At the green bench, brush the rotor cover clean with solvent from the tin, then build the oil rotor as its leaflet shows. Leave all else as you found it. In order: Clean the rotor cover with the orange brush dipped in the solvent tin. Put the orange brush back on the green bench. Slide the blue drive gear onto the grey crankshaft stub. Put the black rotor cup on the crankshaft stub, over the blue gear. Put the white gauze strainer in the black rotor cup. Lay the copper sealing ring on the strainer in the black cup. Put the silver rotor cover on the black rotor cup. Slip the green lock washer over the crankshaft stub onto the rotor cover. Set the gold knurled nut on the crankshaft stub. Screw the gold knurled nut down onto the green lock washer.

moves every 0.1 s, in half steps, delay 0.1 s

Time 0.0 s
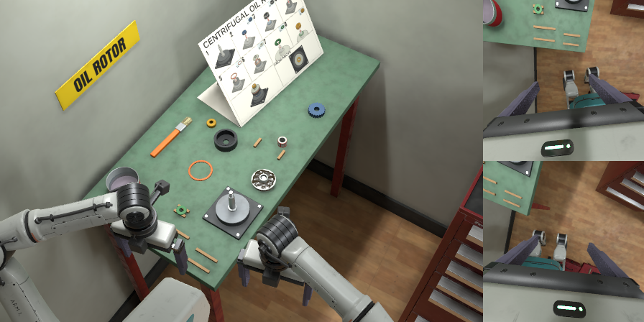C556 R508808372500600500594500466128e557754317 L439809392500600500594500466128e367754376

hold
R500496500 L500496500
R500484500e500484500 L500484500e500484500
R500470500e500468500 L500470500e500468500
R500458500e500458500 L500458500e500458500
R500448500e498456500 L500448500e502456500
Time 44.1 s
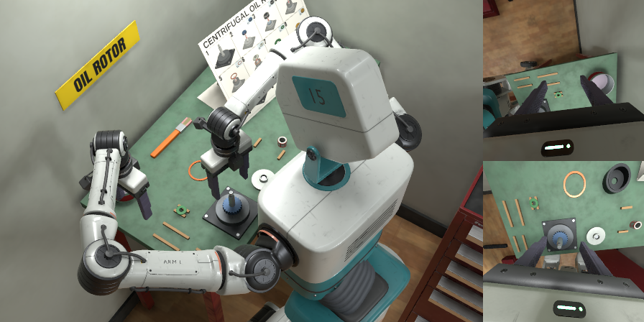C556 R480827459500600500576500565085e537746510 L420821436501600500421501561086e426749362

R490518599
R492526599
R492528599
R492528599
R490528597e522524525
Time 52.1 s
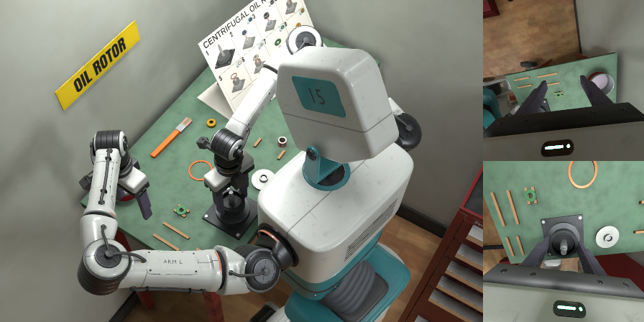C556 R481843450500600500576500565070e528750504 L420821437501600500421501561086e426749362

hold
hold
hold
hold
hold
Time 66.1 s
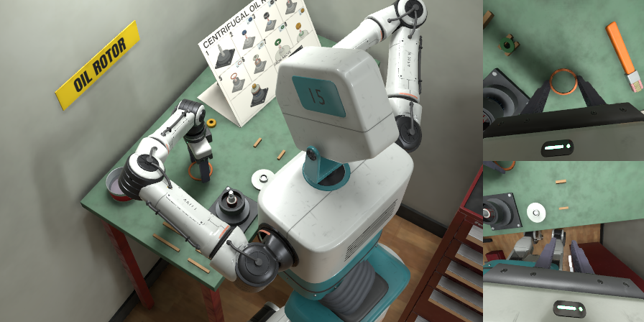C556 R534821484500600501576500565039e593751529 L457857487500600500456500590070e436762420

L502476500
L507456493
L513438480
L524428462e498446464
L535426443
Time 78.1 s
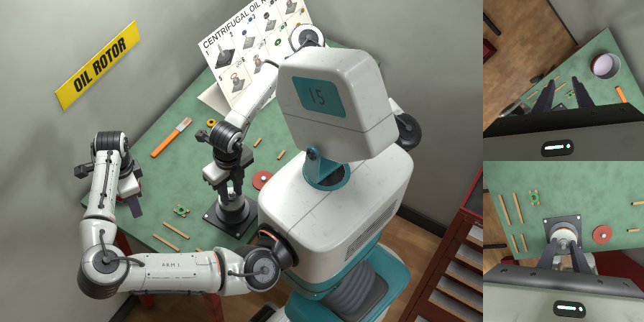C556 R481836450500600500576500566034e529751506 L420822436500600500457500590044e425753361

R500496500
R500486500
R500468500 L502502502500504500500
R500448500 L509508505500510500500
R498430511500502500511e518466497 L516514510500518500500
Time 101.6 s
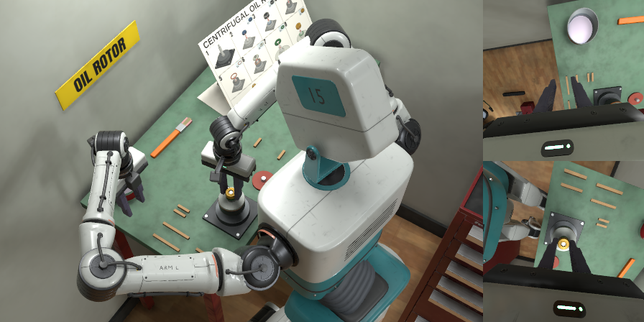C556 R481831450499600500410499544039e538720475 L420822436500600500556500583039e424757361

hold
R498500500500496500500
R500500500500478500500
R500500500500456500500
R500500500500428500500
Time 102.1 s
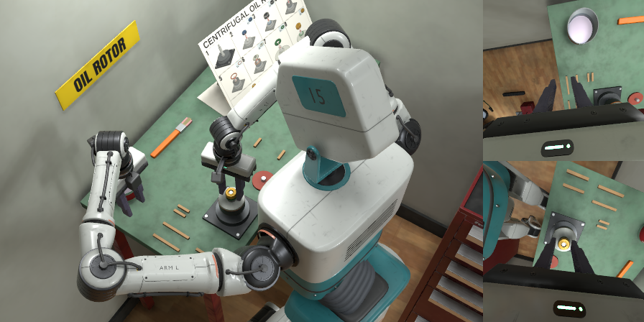C556 R481831450499600500406499534039e537721477 L420821436500600500556500583039e424757361

R500500502500408500500
R500500500500400500500
R500500500500398500500
R500500500500398500500
R500500500500398500500
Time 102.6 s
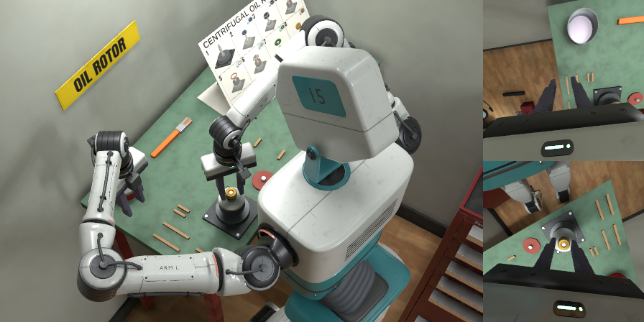C556 R481831450500600500414499449039e535729490 L420821436500600500556500583039e424757361

R500500500500398500500
R500500500500398500500
R500500500500398500500
R500500500500398500500
R500500500500398502500
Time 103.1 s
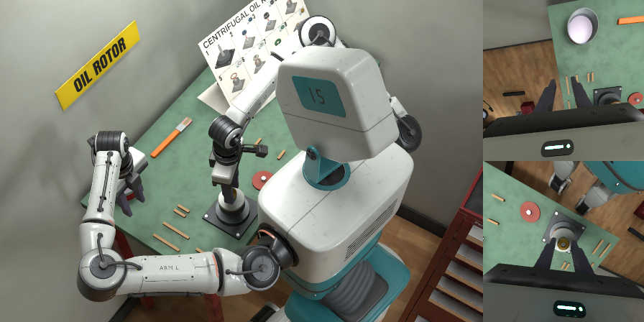C556 R481831450500600500493500400039e533738499 L420821436500600500556500583039e424757361

R500500500500398502500
R500502500500396500500e493528517
R500502500500396500500
R500500500500398500500
R500500500500398500500
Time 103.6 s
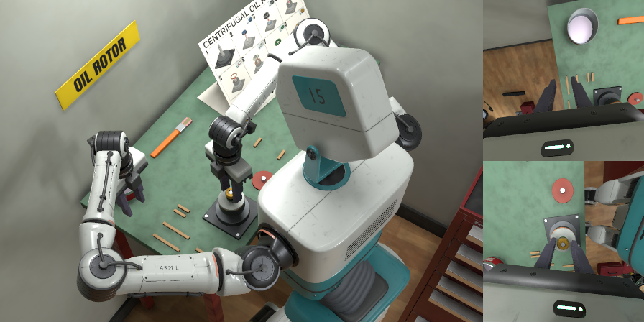C556 R481831450500600499578500438039e531747505 L420821436500600500556500583039e424757361

R500500500500398500500
R500500500500398500500
R500500500500398500500e495520505
R500500500500398500500
R500500500502398500500
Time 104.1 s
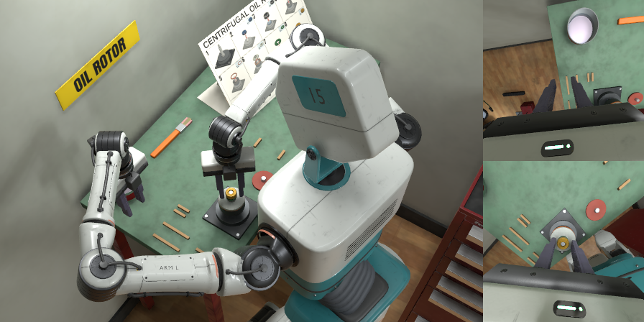C556 R481831450500600499596500529039e529754507 L420822436500600500556500583039e424757361

R500500500502396500500
R500500500500396500500
R500500500500398500500
R500502502500398500500e497516505
R500500500500400500500
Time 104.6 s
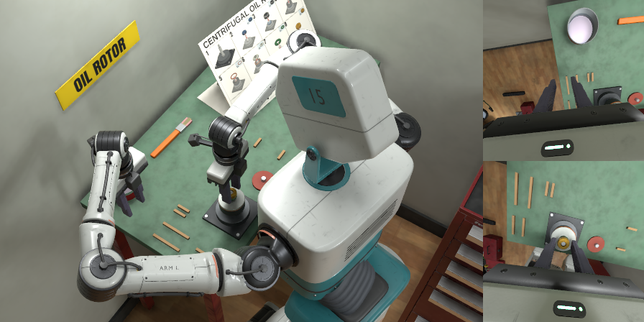C556 R481831450500600500531500595039e528760509 L420821437500600500556500583039e424757361

R500500500500418500500
R500500500500442500500
R500500500500470500500
hold
hold
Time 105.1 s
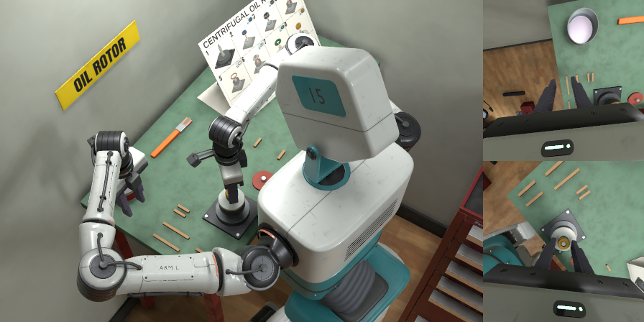C556 R481831450500600500476500597039e527763510 L420822436500600500556500583039e424757361

R500500500500500500461
hold
hold
hold
R500500500500504500500
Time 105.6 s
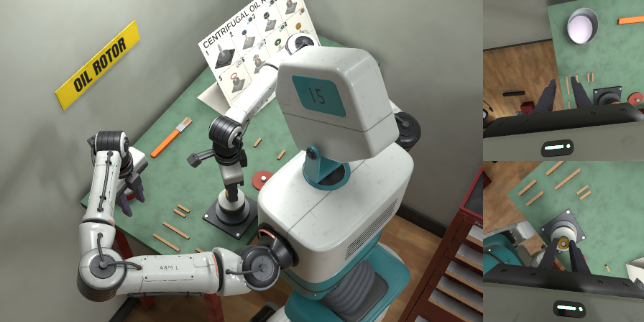C556 R481831450500600500476500597030e528763510 L420822436500600500556500583039e424757361

R500500500500522500500
R500500500500544500500
R500500500500572500500
R500500500500594500500e503478493
R500500500500602500500
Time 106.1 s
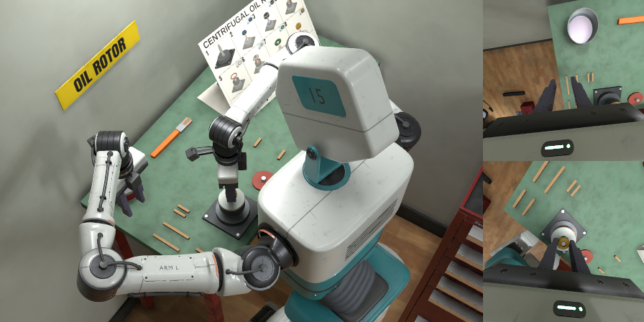C556 R481831450500600500517500599030e528760509 L420822436500600500556500583039e424757361

R500500500500604500500
R500500500500604500500
R500500500500604500500e505474491
R500500500500604500500
R500500502500604500500
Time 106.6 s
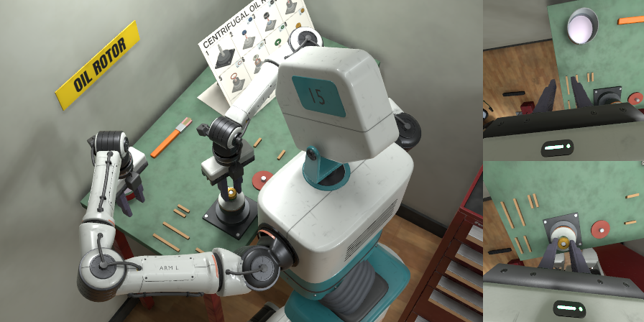C556 R481831450500600500591500541030e529754507 L420822436500600500556500583039e424757361

R502500502500604500500
R502500502500604500500e506470489
R502500502500604498500
R502500502500604498500
R502500502500604500500
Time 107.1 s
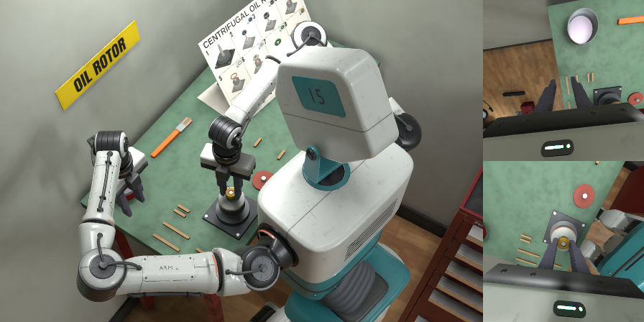C556 R481831450500600499585500447030e531747505 L419821436500600500556500583039e424757361

R504500501500604498500e509466480
R504500501500604498500
R504500499502604498500
R504500499502604498500
R504500499500602498500
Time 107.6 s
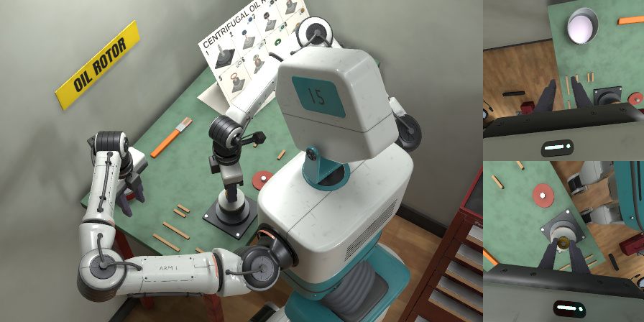C556 R481831450499600499504499400030e533738499 L419822436500600500556500583039e424757361

R504500499500602500500
R504500499500604498500e508462464
R504500499500604498500
R504500497500604498500
R504500497500604500500
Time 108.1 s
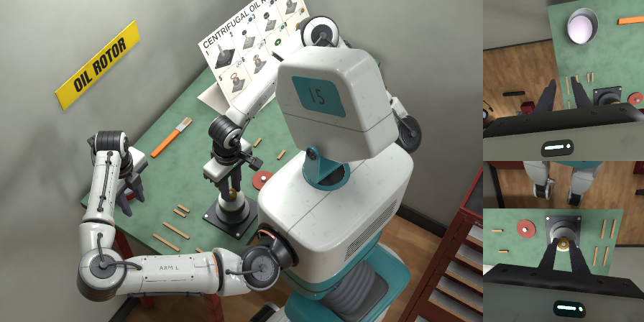C556 R481831450499600500420499441030e535729490 L419821436500600500556500583039e424757361

R504500497500604500500
R502500498500604498500
R502500498500604498500
R502500498500604500500
R502500498500600500500
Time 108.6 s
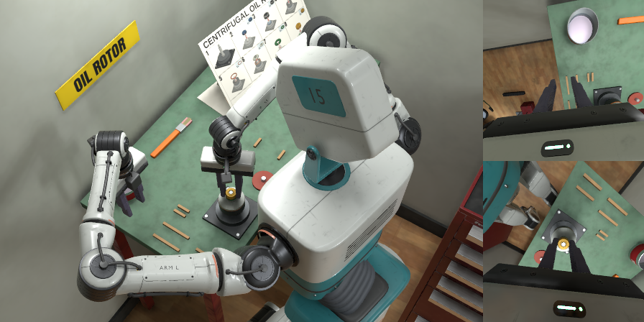C556 R481832450499600500406500534030e537721477 L420822437500600500556500583039e424757361

R502500498500580500500
R502500500500558500500
R502500500500532498500
hold
hold
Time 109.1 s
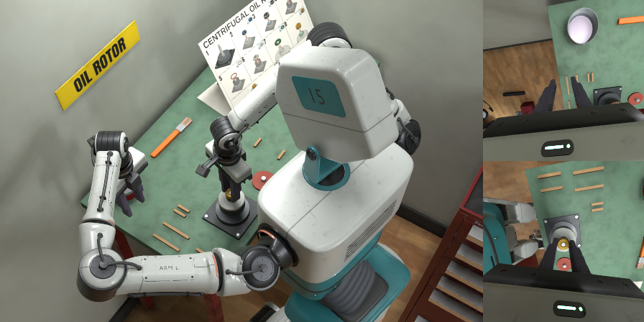C556 R481832450499600500439500579029e538719470 L420822436500600500556500583039e424757361

R502500500500500500510
hold
hold
hold
R500500500500496500500
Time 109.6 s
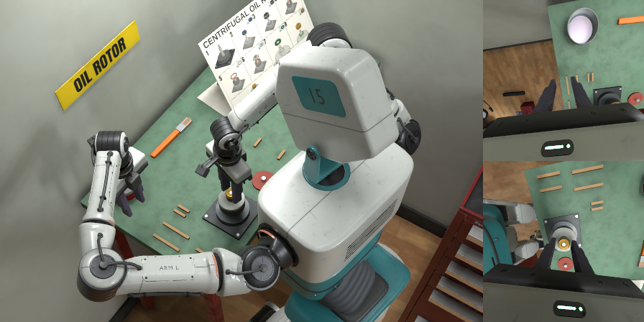C556 R481832450499600500439500579039e538719470 L420821436500600500556500583039e424757361

R500500500500478500500
R500500500500454500500
R500500500500428500500
R500500500500408500500
R498500500500400500500
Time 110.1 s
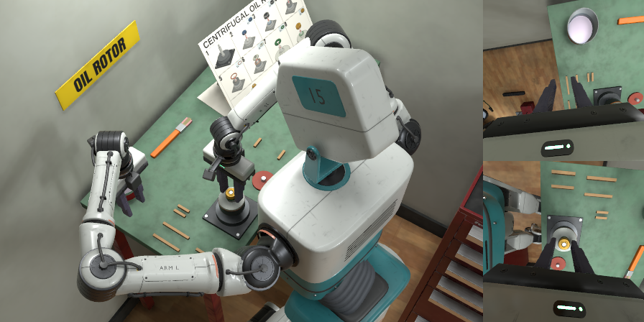C556 R481832450500600500412500547039e537722478 L420821436500600500556500583039e424757361

R498500500500400500500
R500500500500398500500
R500500500500398502500
R500500500500398502500
R500500500500398500500
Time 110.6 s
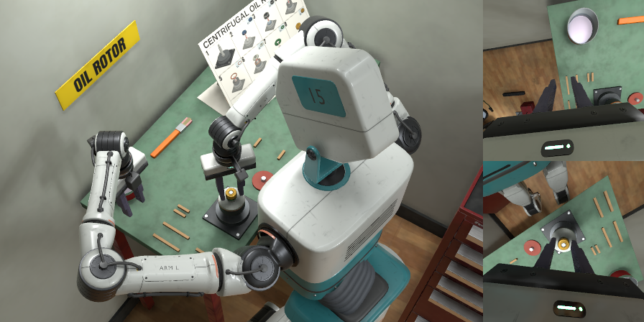C556 R481832450499600499411499455039e535729491 L420821436500600500556500583039e424757361

R500500500500398500500
R500500500500398500500
R502500500500398500500
R500500500500398500500
R500500500500398500500e493528519
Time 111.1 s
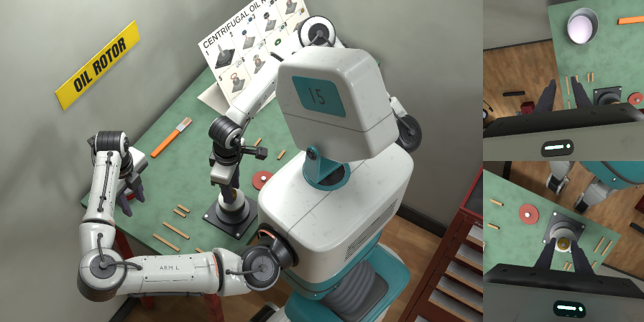C556 R481831450500600499486499401039e533739500 L420821436500600500556500583039e424757361

R500500500500400502500
R500500500500398502500
R500502500500398500500
R500502500500398500500
R500500500500398500500
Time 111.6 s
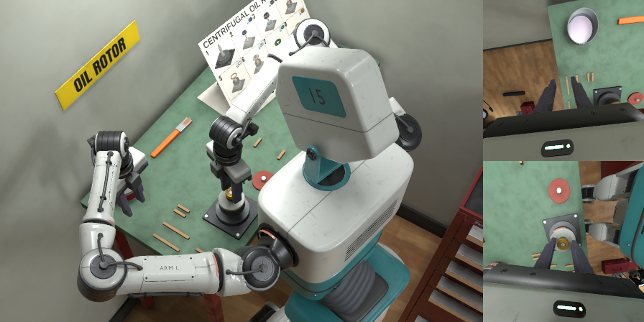C556 R481832450500600499573500432039e531747505 L420821436500600500556500583039e424757361

R500500500500398500500e493522509
R500500500500398500500
R500500500502398500500
R500500500502398500500
R500500500500398500500
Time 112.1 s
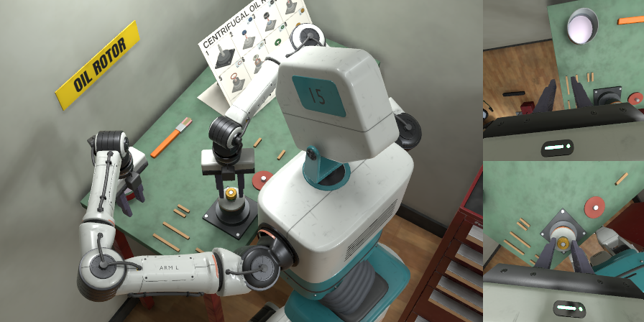C556 R481832450500600500598500521039e529754507 L420821436500600500556500583039e424757361

R500500500500398500500
R500502500500398500500
R500500500500398500500e496516503
R500500500500398500500
R500500500500400500500
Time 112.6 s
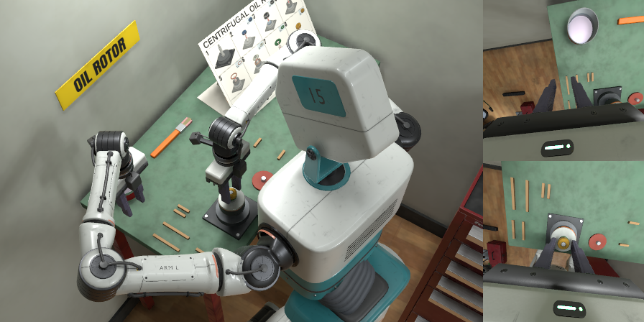C556 R481832450500600500539500592039e528760509 L420822436500600500556500583039e424757361

R500500500500418500500
R500500500500442500500
R500500500500470500500
hold
hold
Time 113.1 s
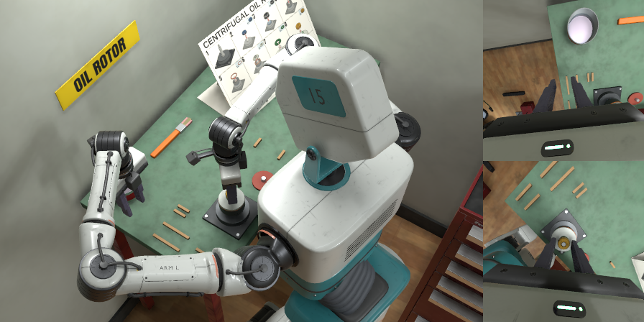C556 R481832450500600500484500599039e527763510 L420821436500600500556500583039e424757361

R500500500502500500461
hold
R500500500500500500500
hold
hold
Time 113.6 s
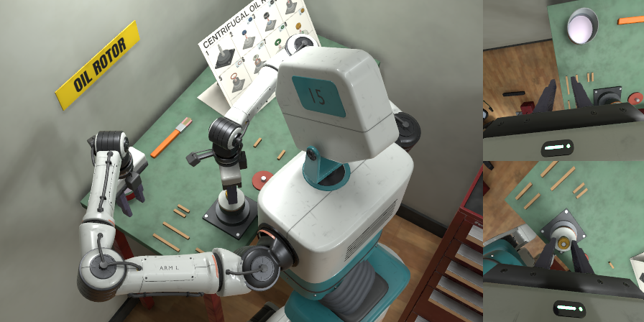C556 R481832450500600500484500599034e527763509 L420821436500600500556500583039e424757361

hold
R500500500500504500500
R500500500500522500500
R500500500500544500500
R500500500500572500500e504482497
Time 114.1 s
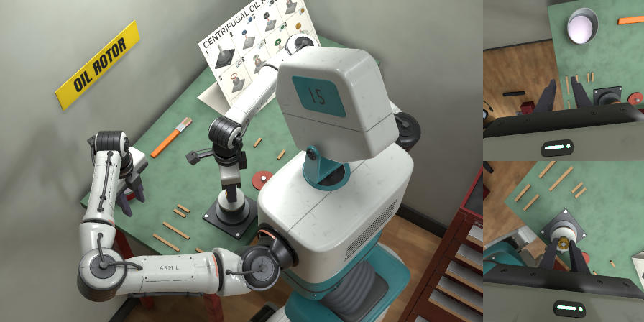C556 R481832450500600500495500600029e527762509 L420821436500600500556500583039e424757361

R500500500500594500500
R500500500500602500500
R500500500500604500500
R500500500500604500500e505474493
R500500500500604500500
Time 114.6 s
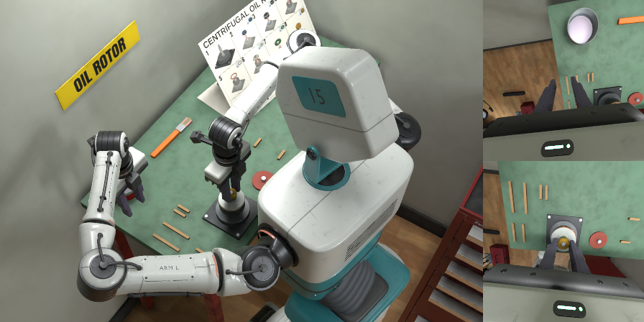C556 R481832450500600500575500567029e529757508 L420822436500600500556500583039e424757361

R502500500500604500500
R502500500500604500500
R502500500500604500500
R502500500500604500500e508470488
R502500500500604500500
